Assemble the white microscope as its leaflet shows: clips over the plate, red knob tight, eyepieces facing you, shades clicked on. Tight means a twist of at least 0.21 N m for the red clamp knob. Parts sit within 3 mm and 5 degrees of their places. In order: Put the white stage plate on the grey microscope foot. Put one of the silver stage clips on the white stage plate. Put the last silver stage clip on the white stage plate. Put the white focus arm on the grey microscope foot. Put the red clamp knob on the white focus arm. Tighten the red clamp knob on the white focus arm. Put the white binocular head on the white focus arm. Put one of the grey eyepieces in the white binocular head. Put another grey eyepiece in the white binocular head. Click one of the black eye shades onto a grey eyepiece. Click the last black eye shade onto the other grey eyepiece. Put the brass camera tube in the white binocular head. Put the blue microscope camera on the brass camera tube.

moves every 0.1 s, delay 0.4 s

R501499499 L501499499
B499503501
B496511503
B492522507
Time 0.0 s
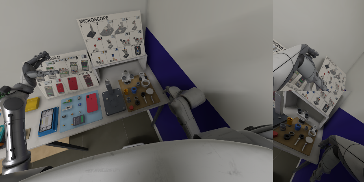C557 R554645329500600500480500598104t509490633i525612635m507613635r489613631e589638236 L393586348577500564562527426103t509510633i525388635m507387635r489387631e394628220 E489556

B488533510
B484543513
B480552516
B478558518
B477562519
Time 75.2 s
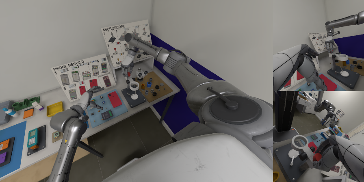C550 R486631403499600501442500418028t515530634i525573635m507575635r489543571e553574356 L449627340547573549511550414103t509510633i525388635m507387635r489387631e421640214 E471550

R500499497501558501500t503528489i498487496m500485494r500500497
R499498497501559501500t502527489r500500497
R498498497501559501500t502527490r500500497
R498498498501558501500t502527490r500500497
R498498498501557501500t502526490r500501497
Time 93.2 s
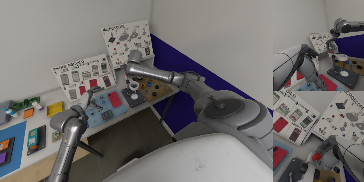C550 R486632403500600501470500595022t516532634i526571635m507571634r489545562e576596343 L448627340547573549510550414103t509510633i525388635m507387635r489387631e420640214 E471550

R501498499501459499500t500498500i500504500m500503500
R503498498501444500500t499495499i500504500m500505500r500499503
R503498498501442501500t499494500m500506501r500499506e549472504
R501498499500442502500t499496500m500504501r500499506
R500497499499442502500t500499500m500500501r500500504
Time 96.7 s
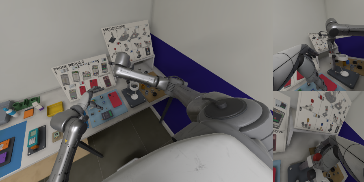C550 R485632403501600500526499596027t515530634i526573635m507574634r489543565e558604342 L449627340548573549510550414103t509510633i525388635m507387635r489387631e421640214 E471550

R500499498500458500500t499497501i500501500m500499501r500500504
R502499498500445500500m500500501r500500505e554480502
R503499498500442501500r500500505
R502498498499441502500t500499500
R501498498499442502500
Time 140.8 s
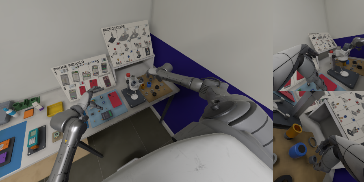C550 R536667431508594534413490548036t514525634i526577636m507578635r489543571e599596332 L448627340547573549510550414103t509510633i525388635m507387635r489387631e420640214 E471550

Rt500502499i500498499m500499499
R499499499500500499500t501510497i499496498m500496498r500500499
Rt502518495i499494497m500493497r500500497
Rt502517496i499493498m500493498
R500498498t501516496r500500497
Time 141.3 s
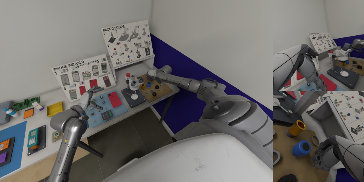C550 R536671431508594534413490548026t515528635i526568636m507572636r489543571e597598332 L448627340548573549510550414103t509510633i525388635m507387635r489387631e420640214 E471550

Rt501515496r500500497
Rt501514496i498492498m499492497r500500497
R500494499t501514496r500500497
R500489498t501514496r500501497
R500483497t501515496m500493498r500501497
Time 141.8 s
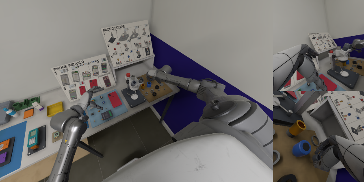C550 R536672431508594534413491548023t515531634i526568635m507571635r489543568e597598332 L448627340548573549510550414103t509510633i525388635m507387635r489387631e420640214 E471550

R501479494t501515496r500501497
R502470488501503502500t501515496
R503463481502507504500t501515496r500501498
R503459475503511505500t501516495m500492497
R503457472504514507500t501518495i499491497m500491497r500502499
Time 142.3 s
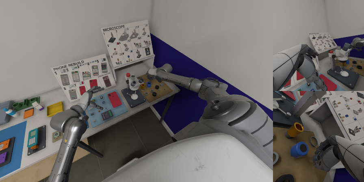C550 R536667431508594534413490548022t515531634i526568635m506571635r489544563e599597331 L448627340548573549510550414103t509510633i525388635m507387635r489387631e420640214 E471550

R501457470504517508500t501520494i498490497m500490496
R500458468504518508500t501521494i498489497
R497460467505518508500t501521494
R495461466505518508500t501521493
R493462464505518508500t501521493
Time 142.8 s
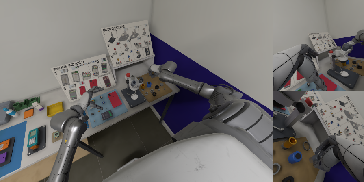C550 R538648420506593537423481561022t515531634i526568635m506571635r489546560e609599321 L448627340548573549510550414103t509510633i525388635m507387635r489387631e420640214 E471550

R492463463504518508500t501521493
R489465462504518508500t501521493
R486466462504518507500t501521493
R483469461504518507500t501521493
R480471461504518508500t501521493
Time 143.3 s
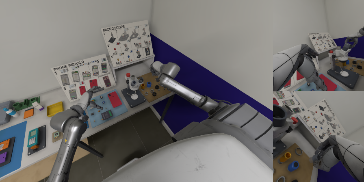C550 R536628403505590543450465579022t515531634i526568636m507571635r489547560e610612306 L448627340548573549510550414103t509510633i525388635m507387635r489387631e420640214 E471550

R477475461504518508500t501521493
R473478461504518507500t501521493
R469485462503516506500t501521493
R467491466503513506500t501521493e440520498
R471500476502509504500t501521493i498489496e448518489
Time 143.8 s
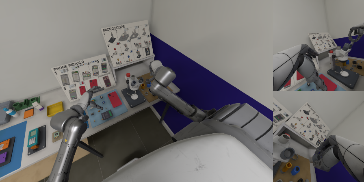C550 R529612385506588548483454587022t515531634i526568636m507571635r489547560e596626300 L448627340548573549510550414103t509510633i525388635m507387635r489387631e420640214 E471550

R478507486t500521493e465512488
R487508494499502500500t500521493e483505492
R494506499t500521494
R498503500500500500500t500521494
Rt500521494
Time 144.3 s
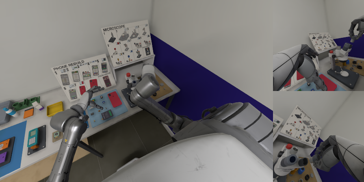C550 R516607369508586551508448585022t515531634i526568635m507571635r489547560e569637298 L448627340548573549510550414103t509510633i525388635m507387635r489387631e421640215 E471550

R500499499t500521494
Rt500521493
Rt500521493
Rt500521493
Rt500521493
Rt500521493
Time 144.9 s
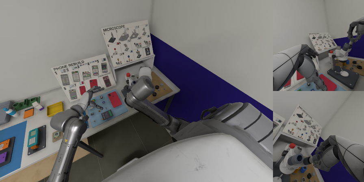C550 R513610369508586551508449585022t515531634i526568635m507570635r489547560e565638295 L448627340548573549510550414103t509510633i525388635m507387635r489387631e421640215 E471550

Rt500521494
R501499499t500521494
Rt500521493
Rt500521493
Rt500521493
Rt500521493
R500500499t500521493
R499502499499499501500t500521493
R499503500t499521493
R499503501t499521493
R499503501500500501500t499521493
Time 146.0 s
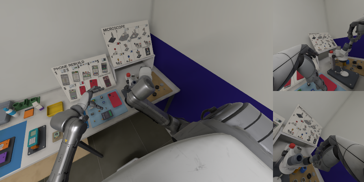C550 R513610369508586551508449585022t515531634i526568635m507571635r489547560e565638295 L448627340548573549510550414103t509510633i525388635m507387635r489387631e421640215 E471550

R499503501t499521493
R499504501t499521493
R499504501t499521493
R499504501t499521493
R499503501t499518495i499491498m500492498
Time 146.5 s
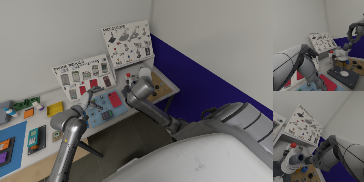C550 R513612370507586550508450586022t515531634i526568635m507571635r489547560e565639294 L448627340548573549510550414103t509510633i525388635m507387635r489387631e421640215 E471550

R499503501t498514496i499493498m500494498
R499503501t498514496
R499504501t498514496
R499504501t498515496
R499502500t498515496
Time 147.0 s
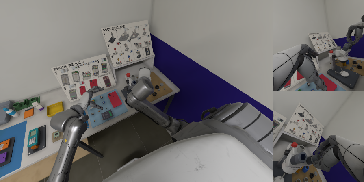C550 R512614371507586550508450586022t515531634i526568636m507571635r489547560e566639293 L448627340548573549510550414103t509510633i525388635m507387635r489387631e421640215 E471550

Rt498515496
R500500499t498515496
Rt498515496
Rt498515496
Rt499508498i499496499m500497499
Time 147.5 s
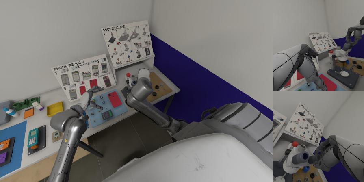C550 R511616372507586550509450586022t515531634i526568635m507571635r489547560e566639293 L448627340548573549510550414103t509510633i525388635m507387635r489387631e421640215 E471550

Rt500499500i500499500m500499500
R500499499i500501500m500501500
hold
Rt500499500i500501500m500501500
Ri500501500m500501500
Rt499495500i500506500m500505500
Rt499494500i500509500m500506500r500498505
Rt499496500i500507500r500497507
Rm500501500r500497507
Rr500499506
R501497497
R502493495r500500503
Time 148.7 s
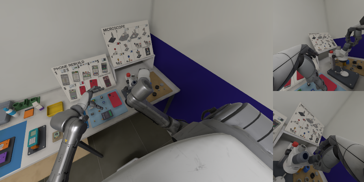C550 R511616372507586550508450586034t514525634i526575636m507577635r489546561e566639293 L448627340548573549510550414103t509510633i525388635m507387635r489387631e421640215 E471550

R505488493t500498500i499503500m500503500
R508484492t499496500i499505500m500505500e501498508
R515488495500499499500
R524497501499497498500i500502500
R533508509497493498500
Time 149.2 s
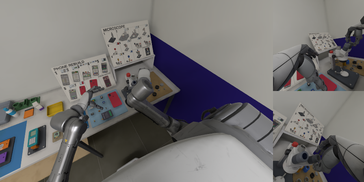C550 R512615371506586550508450586038t514523634i526578636m507578635r489543571e566639293 L448627340548573549510550414103t509510633i525388635m507387635r489387631e421640215 E471550

R539517515495488496500
R540523519494484495500e567480488
R537527522494482495500e567474489
R533529524494482495500e560471492
R530531525494482494500
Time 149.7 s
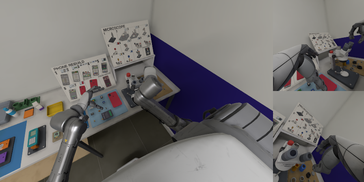C550 R521612372506587548503451587047t513519634i525583636m507583635r489543571e575637293 L448627340548573549510550414103t509510633i525388635m507387635r489387631e421640215 E471550

R526533526494482494500
R523535528494482495500
R520536528493482495500
R518537529493482495500
R514538529494482495500
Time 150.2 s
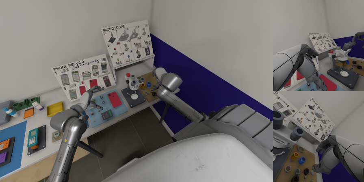C550 R538627383502592539471463588047t513519634i525583636m507583635r489543571e606624289 L448627340548573549510551414103t509510633i525388635m507387635r489387631e420640215 E471550

R511539529494482495500
R508539528494483495500
R506538527495485496500
R503534522496489497500
R502527515498494498500
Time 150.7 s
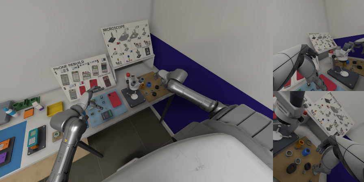C550 R548646398501596527441478578047t513519634i525583636m507583635r489543571e620607298 L448627340547573549510550414103t509510633i525388635m507387635r489387631e420640215 E471550

R500519508499497499500
R500511503
R499505500
hold
hold
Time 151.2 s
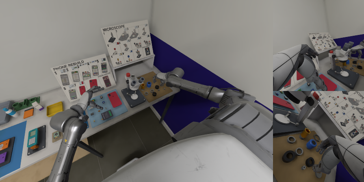C550 R550665410502598520424489564047t513519634i525583636m507583635r489543571e617597314 L448627340547573549510550414103t509510633i525388635m507387635r489387631e420640214 E471550

hold
hold
hold
R499498499
hold
hold
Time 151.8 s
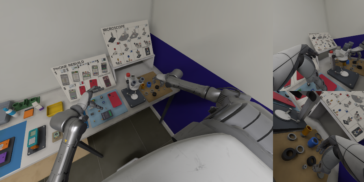C550 R550669411502598519423490563047t513519634i525583636m507583635r489543571e615598316 L448627340548573549510550414103t509510633i525388635m507387635r489387631e420640214 E471550

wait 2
R500499498
R500503498
R499507498
R499511498
R499513499t501503500i500498500m500498500
R500513499t501506500i500494500m500495500
R500510498m500495500
R500505498t501505500i500494500m500495500
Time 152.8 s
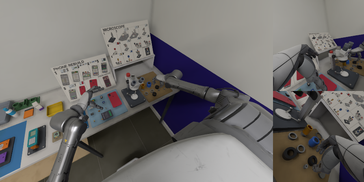C550 R550671411502598519423490563047t513519634i525583636m507583635r489543571e614599316 L448627340547573549510550414103t509510633i525388635m507387635r489387631e420640214 E471550

Rt501505500i500494500m500495500
Ri500494500m500495500
Rt500500499i500494500m500499500
Rt501515496i499493498m500494497r500500499
Rt503531490i498487496m500487495r500500497
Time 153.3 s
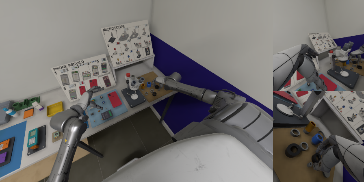C550 R550677411502598519423490563034t514525634i525576636m507577635r489543571e612601316 L448627340547573549510550414103t509510633i525388635m507387635r489387631e420640214 E471550

Rt505542483i497482493m499482492
Rt505540484i498481493r500500497
Rt504539484i498480493m499481493r500500497
Rt504539484r500500497
Rt504539483r500500497
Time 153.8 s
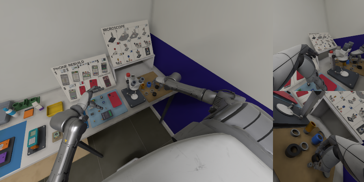C550 R550677411502598519423490563029t515528634i525572636m507574635r489543569e612602316 L448627340548573549510550414103t509510633i525388635m507387635r489387631e420640214 E471550

Rt504539483r500501497
R500498499t504539483r500501497
R500494499t504539484r500501497
R499488499501501500500t504539484m499480492
R499477498501503501500t504539484r500501498
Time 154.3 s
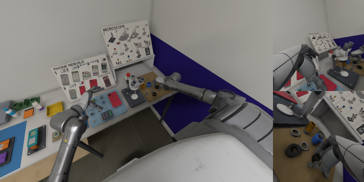C550 R550677411502598519423490563028t515529634i527571635m506574635r489543565e612602316 L448627340548573549510550414103t509510633i525388635m507387635r489387631e420640214 E471550

R499469496501505502500t504539483
R497461493502509504500t504539483r500502499
R495459491503514506500t504539484m500481492
R495461490504517507500t504539484i496480493
R494464490505518508500t504539484
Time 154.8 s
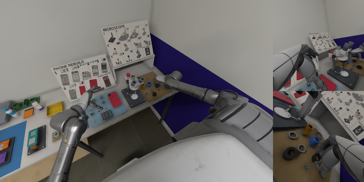C550 R550670411502598520425488565027t515529634i527571635m506574635r489545561e614601315 L448627340548573549510550414103t509510633i525388635m507387635r489387631e420640214 E471550

R493465489505518508500t504539483
R492465488505518508500t504539483
R491465486504518507500t504539484
R489463484504518507500t504539484
R487462482504518507500t504539484
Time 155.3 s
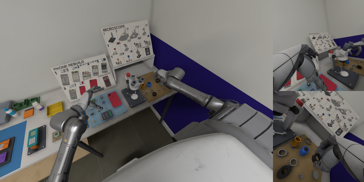C550 R548653408497597525443478579028t515529634i526572635m506574635r489547560e616608304 L448627340548573549510550414103t509510633i525388635m507387635r489387631e420640214 E471550

R485461480505518507500t504539483
R481460477505518507500t504539483
R478460475504517507500t504539484
R476462473503516507500t504539484
R474464472503515506500t504539484
